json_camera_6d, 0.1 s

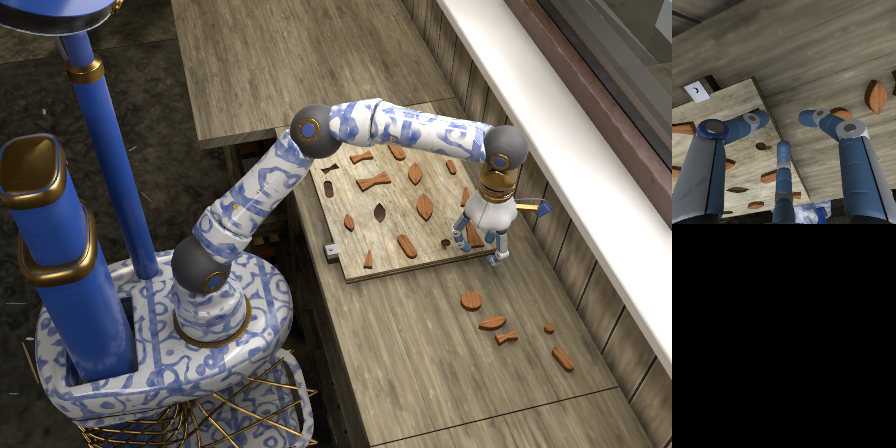R 274 43 1408, 0 66 75, -58 61 -53, 40, tips 0 -28 146, 24 14 146, -24 14 147. Base. Camera 1943, 0 -66 -75
{"arm": {"position": [0.274, 0.043, 1.408], "rotation": [0.812, 0.439, -0.385, -0.584, 0.612, -0.534], "gripper": 0.040, "thumb": [0.000, -0.028, 0.146], "index": [0.024, 0.014, 0.146], "middle": [-0.024, 0.014, 0.147]}, "base": [0.000, 0.000, 0.000]}

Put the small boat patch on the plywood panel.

{"arm": {"position": [0.278, 0.068, 1.385], "rotation": [0.924, 0.287, -0.251, -0.381, 0.696, -0.609], "gripper": 0.041, "thumb": [0.000, -0.029, 0.146], "index": [0.025, 0.014, 0.146], "middle": [-0.025, 0.014, 0.147]}, "base": [0.000, 0.000, 0.000]}
